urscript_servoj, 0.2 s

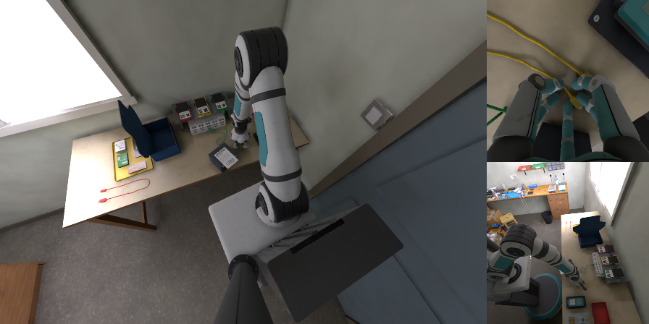R joints 9 39 121 -9 12 -157, 514 -77 867, 13 -5 -99, -91 38 -14, 32, tips 0 -24 146, 23 -7 147, 14 19 146, -14 19 146, -23 -7 147. Torso joints 766. Base. Camera 0 158 1692, 42 -21 -89, -44 -90 0
servoj([0.1506, 0.6755, 2.1179, -0.1619, 0.2154, -2.7422])
rq_move(204)
set_thumb([0.000, -0.024, 0.146])
set_index([0.023, -0.007, 0.147])
set_middle([0.014, 0.019, 0.146])
set_ring([-0.014, 0.019, 0.146])
set_little([-0.023, -0.007, 0.147])
set_torso([0.766])
set_base([0.000, 0.000, 0.0000])

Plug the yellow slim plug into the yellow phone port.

servoj([0.1504, 0.6771, 2.1182, -0.1631, 0.2138, -2.7404])
rq_move(205)
set_thumb([0.000, -0.021, 0.146])
set_index([0.020, -0.007, 0.147])
set_middle([0.013, 0.018, 0.147])
set_ring([-0.013, 0.019, 0.147])
set_little([-0.020, -0.007, 0.147])
